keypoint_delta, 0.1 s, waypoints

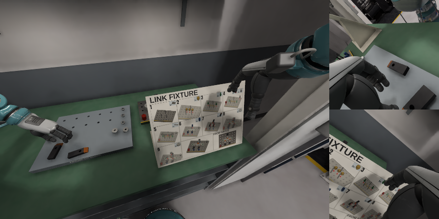R 218 199 245, 0 100 0, 3 0 100, 96, tips 15 -12 123, 21 106 124, 4 106 125. L -456 425 252, 0 100 1, -100 0 -5, 39, tips 15 -20 124, 21 -73 126, 4 -74 126. Base. Camera 496, 0 69 72, 100 0 0

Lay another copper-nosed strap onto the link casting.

R500500500500500500500500500 L476514468504501505495501495t500500500i500501500m500500500 B500500500
